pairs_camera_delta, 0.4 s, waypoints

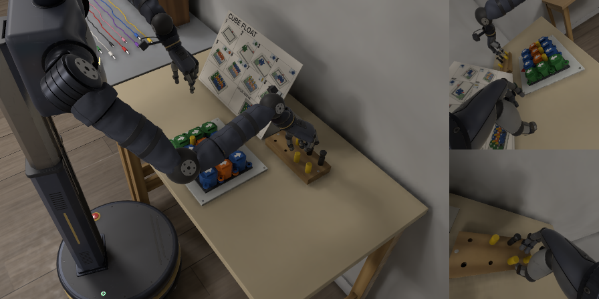R 238 -9 1356, 1 68 74, 100 -6 5, 29, tips 15 25 124, 23 69 125, 6 69 125, -10 41 66, -21 39 60. L -143 -228 1516, 0 68 74, -73 -50 47, 41, tips 15 -8 125, 15 -85 125, 6 -43 74, -10 -40 66, -21 -39 60. Camera 1089, 0 -68 -74

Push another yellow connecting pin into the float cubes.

R: position x=+0 y=+12 z=+15 grip=-8 thumb thumb_x=+0 thumb_y=+4 thumb_z=+0 index index_x=+0 index_y=-3 index_z=+0 middle middle_x=+0 middle_y=-4 middle_z=+0 ring ring_x=+0 ring_y=-1 ring_z=+0 little little_x=+1 little_y=+0 little_z=+0 | L: position x=+0 y=+0 z=+0 thumb thumb_x=+0 thumb_y=+0 thumb_z=+0 index index_x=+0 index_y=+0 index_z=+0 middle middle_x=+0 middle_y=+0 middle_z=+0 ring ring_x=+0 ring_y=+0 ring_z=-1 little little_x=+0 little_y=+0 little_z=+0
